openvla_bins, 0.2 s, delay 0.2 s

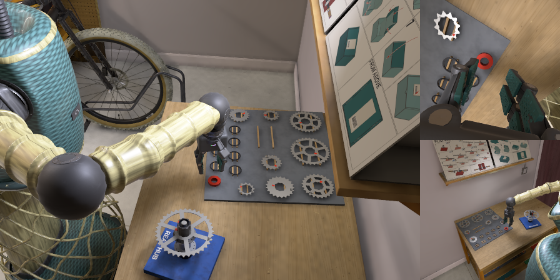R 1 70 1318, -3 65 76, -98 11 -14, 49. Camera 1044, 1 -74 -67

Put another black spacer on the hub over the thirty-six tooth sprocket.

133 127 154 118 147 145 111
